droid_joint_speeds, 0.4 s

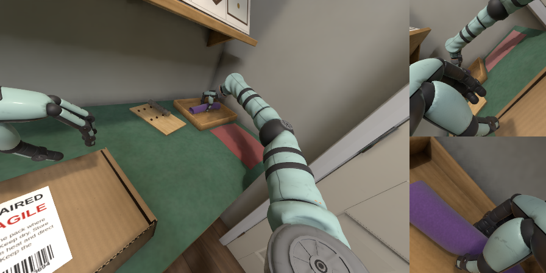R joints 92 84 -57 44 122 -69 -1, 702 -582 25, 5 0 -100, 100 1 5, 19, tips 12 17 105, 17 48 106, 5 48 106. L joints 118 59 -64 111 129 -47 1, 495 -62 144, 2 -39 -92, -3 92 -39, 29, tips 12 -19 104, 18 -60 105, 3 -60 105. Torso joints 51. Base. Head -46 20. Camera 287 -68 335, 45 -67 -59, -65 -70 30

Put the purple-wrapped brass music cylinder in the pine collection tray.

[0.00, -0.02, 0.00, -0.03, 0.00, -0.02, -0.01, 0.96, 0.000, 0.000, 0.000, 0.000, 0.000, 0.000, 0.000, 0.000, 0.000, 0.00, 0.00, 0.00, 0.00, 0.00, 0.00, 0.00, 0.64, 0.000, 0.000, 0.000, 0.000, 0.000, 0.000, 0.000, 0.000, 0.000, 0.000, 0.000, 0.000, 0.000, 0.00, 0.00]
